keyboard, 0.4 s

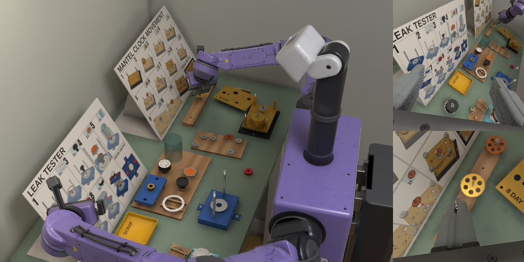R -4 1358 1766, -17 87 47, 94 0 33, 3. L -269 1117 1032, 2 50 87, 98 -16 7, 94. Base. Camera 1461, 0 66 75, 100 0 0

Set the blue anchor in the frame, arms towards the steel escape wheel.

R> d1 r14 x3
